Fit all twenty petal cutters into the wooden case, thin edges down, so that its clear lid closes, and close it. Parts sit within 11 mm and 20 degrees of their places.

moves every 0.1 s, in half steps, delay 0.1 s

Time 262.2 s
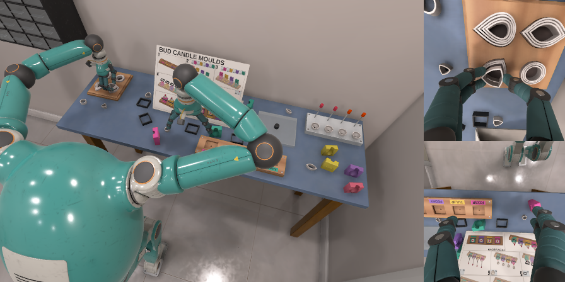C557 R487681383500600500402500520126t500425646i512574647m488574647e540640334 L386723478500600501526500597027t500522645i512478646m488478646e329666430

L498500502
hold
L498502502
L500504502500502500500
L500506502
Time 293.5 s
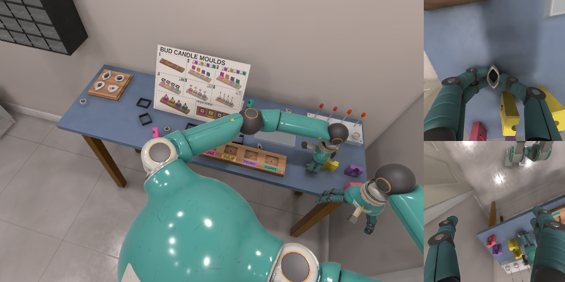C557 R603681305500600500424500565126t500425646i512574647m488574647e625640236 L613730371500600501545499589016t500516645i512482646m488484646e539669381

L500454504
L500430516
L499420528
L499440546i500505499
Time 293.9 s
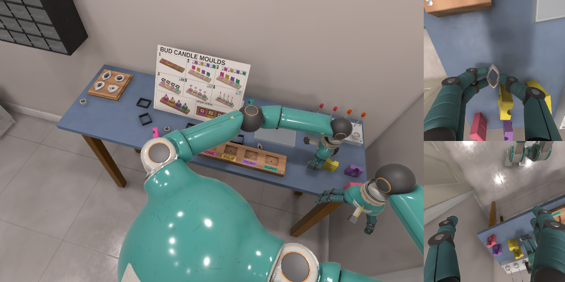C557 R603681305500600500424500565126t500425646i512574647m488574647e625640236 L613721372500600501545499589016t500516646i512482646m488484647e538664381

L500468558
L500490554
L500500540i500505498m500508497
L500504522
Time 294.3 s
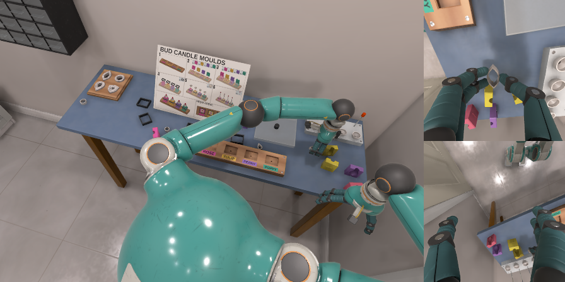C557 R603681305500600500424500565126t500425646i512574647m488574647e625640236 L613713383500600500545500589016t500516646i512482647m488484647e538659382

hold
hold
hold
B499501500
B498505500
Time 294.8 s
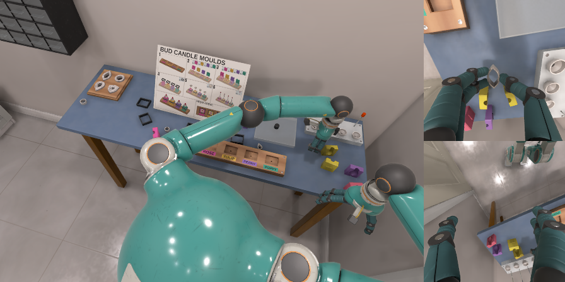C557 R603681305500600500424500565126t500425646i512574647m488574647e625640236 L613713386500600501545499589016t500516646i512483646m488484646e538659382

B496510500
B494515500
B491520500
L498500500 B489524500
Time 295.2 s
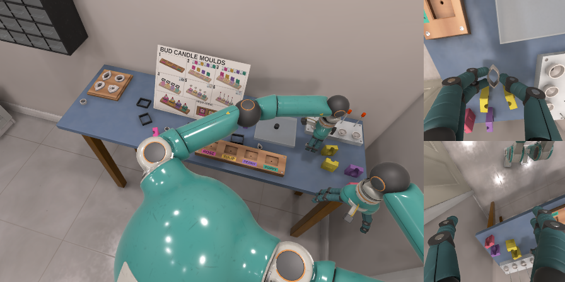C557 R599681306500600500424500565126t500425646i512574647m488574647e621640237 L609713387500600501545499589016t500516646i512483646m488484646e534659383

B488528500
B487531500
B485534500
B484535500
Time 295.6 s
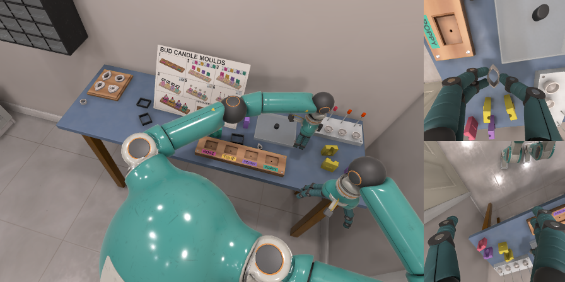C557 R587681310500600500424500565126t500425646i512574647m488574647e609640241 L597713390500600501545499589016t500516646i512483646m488484646e522659387

B484536500
B484537501
B484537501
B485536500
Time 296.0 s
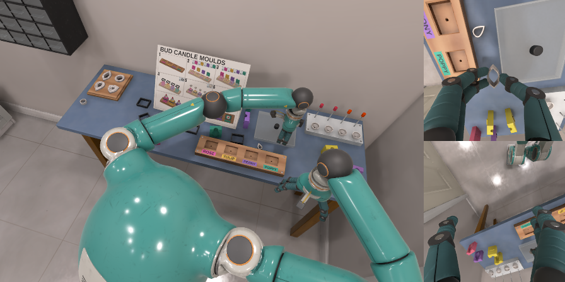C557 R571681315500600500424500565126t500425646i512574647m488574647e593640246 L580713396500600501545499589016t500516646i512483646m488484646e506659392

B486534500
B486532500
B487529500
B489525500
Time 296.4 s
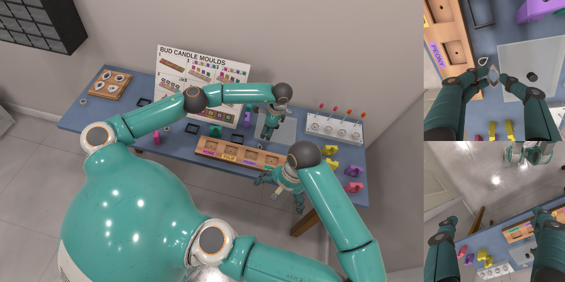C557 R555681320500600500424500565126t500425646i512574647m488574647e577640251 L565713401500600501545499589016t500516646i512483646m488484646e490659397

B491521500
B493516500
B495512500
B497506500
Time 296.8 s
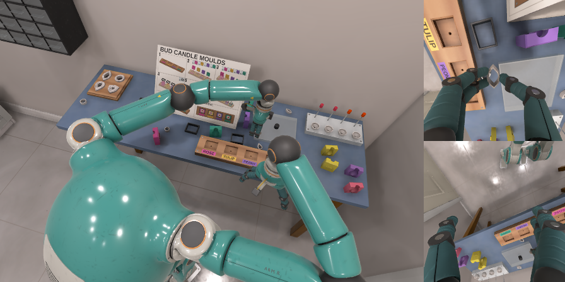C557 R545681323500600500424500565126t500425646i512574647m488574647e568640254 L555713404500600501545499589016t500516646i512483646m488484646e480659400

hold
hold
hold
hold
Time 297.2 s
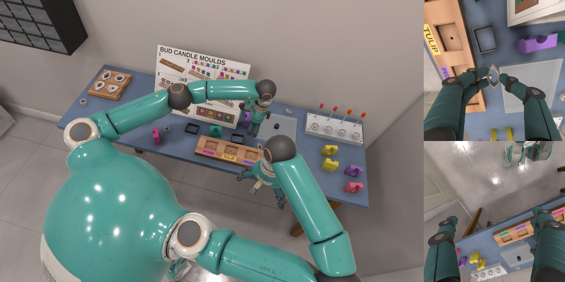C557 R544681323500600500424500565126t500425646i512574647m488574647e566640254 L553713404500600501545499589016t500516646i512483646m488484646e479659400

hold
hold
hold
L490482503
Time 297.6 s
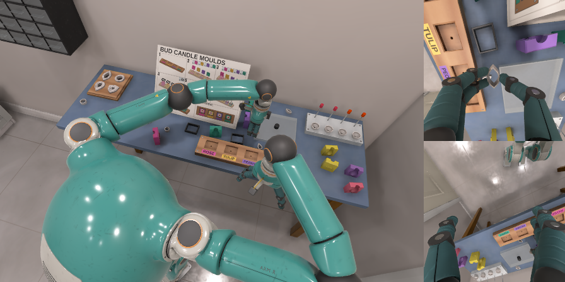C557 R544681323500600500424500565126t500425646i512574647m488574647e566640254 L553713404500600501545499589016t500516646i512483646m488484646e479659400

L477466506
L453468515500502500500
L428480522500504500500
L407490530500508500500t500492497i500504499
